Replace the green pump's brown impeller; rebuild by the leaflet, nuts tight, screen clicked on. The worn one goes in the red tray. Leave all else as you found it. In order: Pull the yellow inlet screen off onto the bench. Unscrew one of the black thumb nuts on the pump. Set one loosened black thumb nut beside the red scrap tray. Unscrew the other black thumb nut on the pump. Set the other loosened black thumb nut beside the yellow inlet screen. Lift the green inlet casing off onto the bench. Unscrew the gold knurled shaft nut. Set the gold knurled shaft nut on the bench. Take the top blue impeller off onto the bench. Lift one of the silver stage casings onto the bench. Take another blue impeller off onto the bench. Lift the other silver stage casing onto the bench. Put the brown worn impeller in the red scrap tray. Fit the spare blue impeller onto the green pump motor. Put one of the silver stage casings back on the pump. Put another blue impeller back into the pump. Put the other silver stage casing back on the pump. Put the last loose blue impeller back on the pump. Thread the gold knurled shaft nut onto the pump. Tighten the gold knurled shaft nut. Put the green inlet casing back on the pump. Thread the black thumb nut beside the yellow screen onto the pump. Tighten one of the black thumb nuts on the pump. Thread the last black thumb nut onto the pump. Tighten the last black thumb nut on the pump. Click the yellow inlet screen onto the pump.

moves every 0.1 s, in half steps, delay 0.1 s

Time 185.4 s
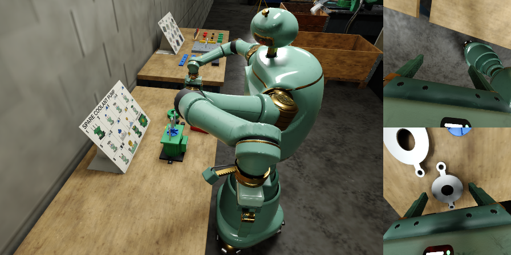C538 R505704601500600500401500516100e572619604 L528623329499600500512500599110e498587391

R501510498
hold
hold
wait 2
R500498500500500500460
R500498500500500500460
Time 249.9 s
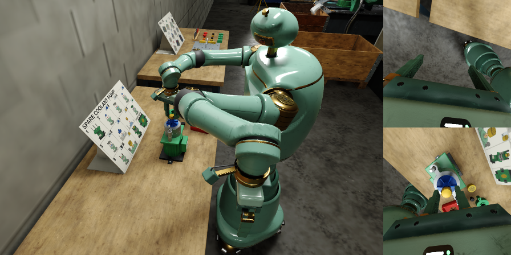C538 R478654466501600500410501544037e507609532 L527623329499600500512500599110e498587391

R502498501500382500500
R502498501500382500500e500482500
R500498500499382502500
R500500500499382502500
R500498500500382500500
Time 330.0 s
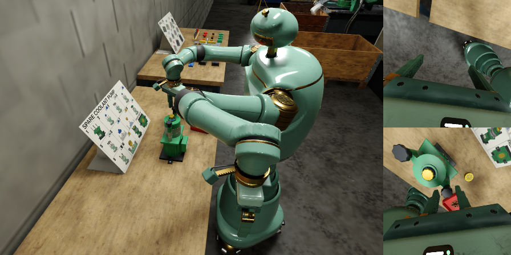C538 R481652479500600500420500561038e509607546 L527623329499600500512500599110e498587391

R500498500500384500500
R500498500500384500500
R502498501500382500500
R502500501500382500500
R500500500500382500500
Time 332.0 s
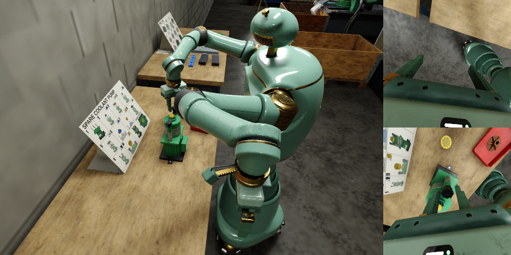C538 R481653479500600500579500561038e511586545 L528623328499600500512500599110e498587391

R500500500500380500500
R502500501502386501500
R502500501502408501500
R500500500500434500462
R500498500500464500500
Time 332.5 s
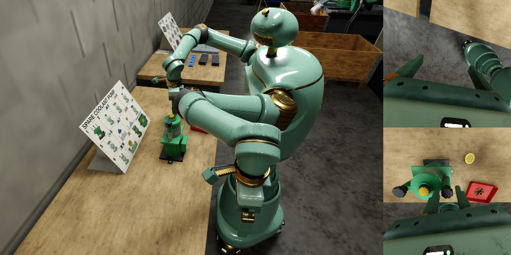C538 R481653480500600500487500599038e512584544 L528623328499600500512500599110e498587391

R502498501500488500500
hold
R502498501500506500500
R502498501500536500500
R502498501500572500500
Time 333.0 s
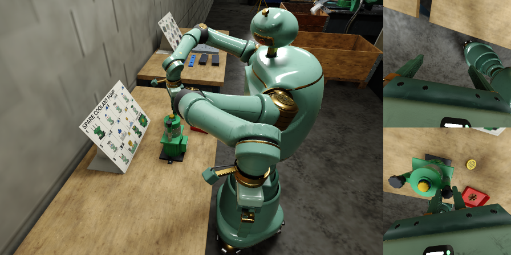C538 R481653479500600500472500596026e512583544 L527623328499600500512500599110e498587391

R502498501500598500500
R502498501500612500500
R502498501498616499500
R502498501498618499500
R500498500498618499500e497518507
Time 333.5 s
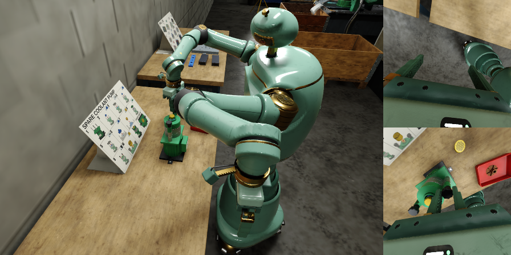C538 R481653480500600500558500581026e511585544 L527623328499600500512500599110e498587391

R501498498498618499500
R501498498498618499500
R501498498497618501500
R501498498499618502500
R500498500498618499500
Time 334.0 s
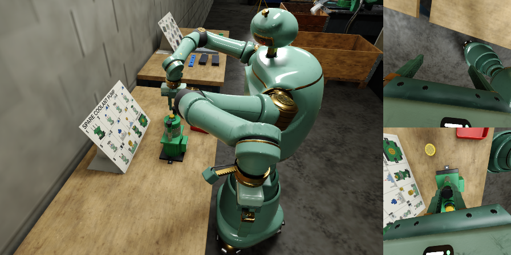C538 R481653480500600500599500483026e510589545 L528623329499600500512500599110e498587391

R500498500497618501500
R498498499499618502500
R498498499499618502500
R498500499499618502500e497524503
R498500499499618502500
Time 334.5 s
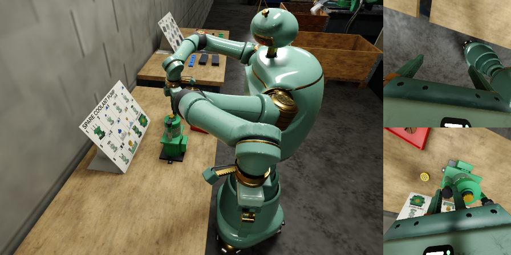C538 R481653480500600500527500404026e510593546 L528623329499600500512500599110e498587391

R497500501499618502500
R497500501499618502500
R499500502499618502500
R499500502500620500500
R499500502500620500500
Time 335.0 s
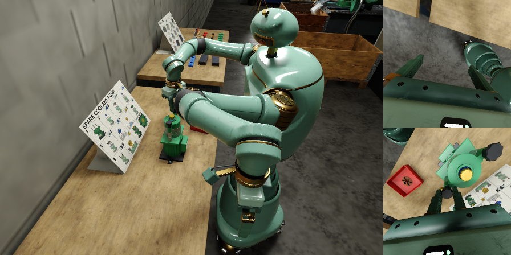C538 R481653479500600500425500433026e509599546 L528623328499600500512500599110e498587391

R499500502499618502500
R499500502500618500500e498530499
R499500502500618500500
R501500503500614500500
R501500503500594500500
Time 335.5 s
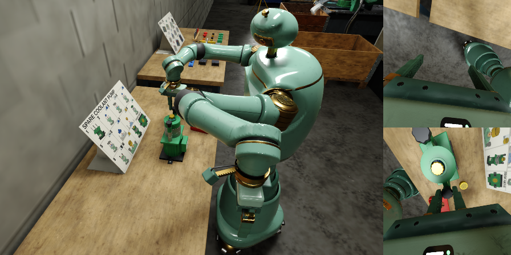C538 R481653479500600500408500539026e509606546 L528623328499600500512500599110e498587391

R501500503500566500500
R501500503500536500500e501516498
hold
hold
hold
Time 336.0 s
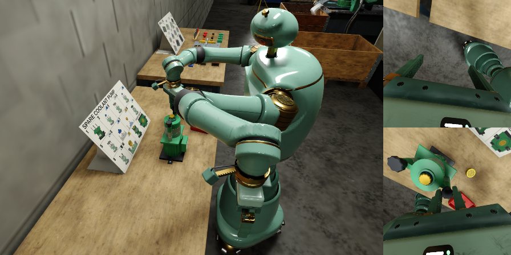C538 R481653479500600500440500580026e509610545 L528623328499600500512500599110e498587391

R501500503500498500513
hold
hold
hold
R503498499502480501500
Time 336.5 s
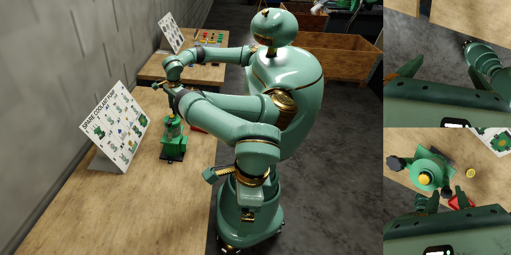C538 R480653480500600500440500580039e509610546 L527623329499600500512500599110e498587391

R503498499502446501500
R503498499500414500500
R500498500500394500500
R500500500500386500500
R500500500500382500500
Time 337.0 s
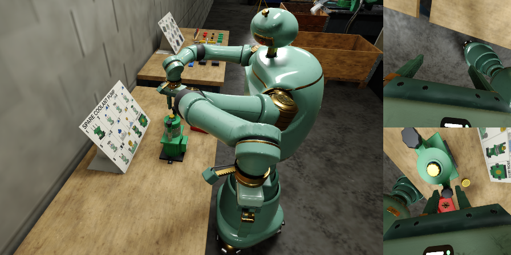C538 R481653479500600500406500533039e509606546 L528623329499600500512500599110e498587391

R502498501500382500500
R502498501500382500500
R502498501500382500500
R500498500500382500500
R500498500500384500500
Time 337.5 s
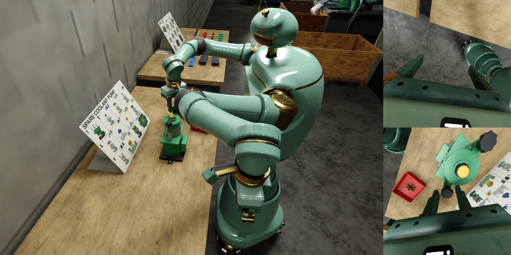C538 R481654480500600500429500430039e509598546 L528623328499600500512500599110e498587391

R500498500500384500500
R502498501500382500500
R502498501500382500500
R500498500500382500500
R500500500500382500500e502488496
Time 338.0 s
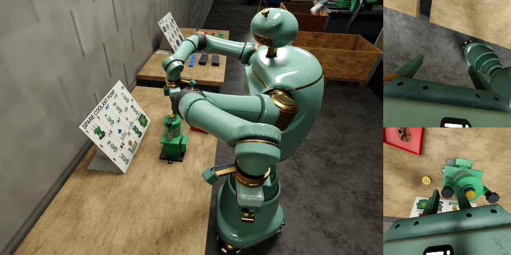C538 R481653480500600500532500405039e510592546 L528623328499600500512500599110e498587391

R500498500499382502500
R502498501500382500500
R502500501500382500500
R500498500500382500500
R502498501500382500500
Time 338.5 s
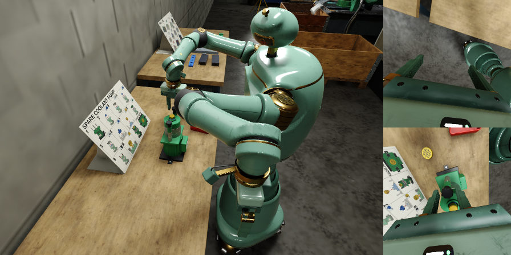C538 R481653480500600500599500488039e510588545 L528623329499600500512500599110e498587391

R500498500500382500500
R500500500500382500500
R501500498500382500500
R503500499500382500500
R502498501502382501500
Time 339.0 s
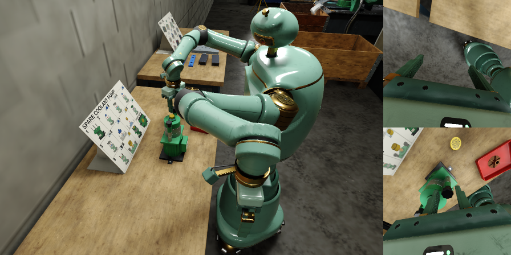C538 R481654479500600500554500584039e511585544 L527623329499600500512500599110e498587391

R502498501502396501500
R502498501500420500500
R500498500500448500461
R500498500500478500500
hold
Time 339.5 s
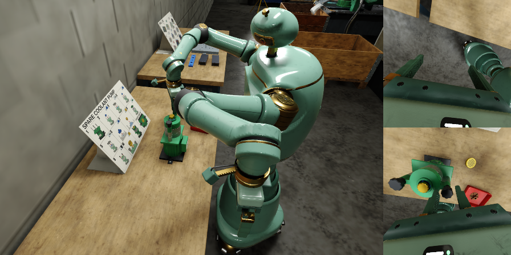C538 R481653480500600500473500596033e512583543 L527623329499600500512500599110e498587391

hold
R502500501500520500500
R502500501500554500500
R500500500500586500500e498514506
R500500500498606499500
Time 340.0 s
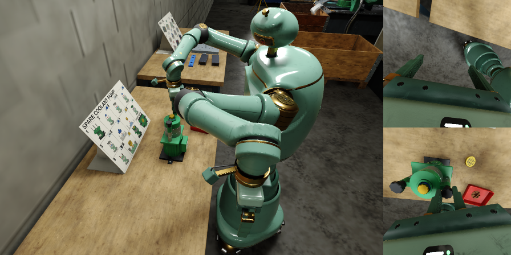C538 R481653479500600500489500599026e512583543 L528623328499600500512500599110e498587391

R500500500498614499500
R500500500500618500500
R500500500500618500500
R501500498497618501500
R501500498497618501500
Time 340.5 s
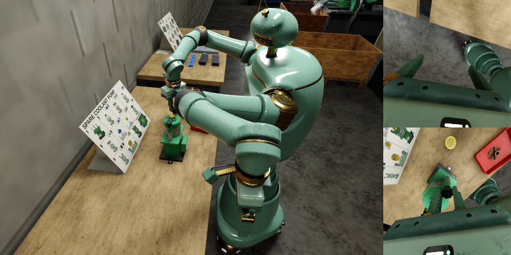C538 R481653480500600501582499557026e511587544 L528623329499600500512500599110e498587391

R501500498500618500500
R501500498499618502500
R501500498499618502500
R499500497499618502500
R499500497499618502500e498520506
